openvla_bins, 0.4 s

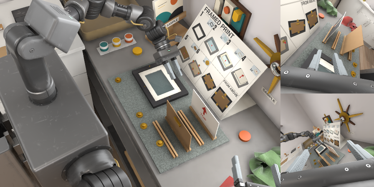R 316 197 887, 4 -70 71, 96 23 17, 110. L 153 -78 1381, 41 91 1, -73 33 -60, 33. Base. Camera 1165, 0 -60 -80

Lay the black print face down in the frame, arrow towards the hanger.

128 128 128 128 128 128 255 152 152 123 145 183 134 77 128 128 128
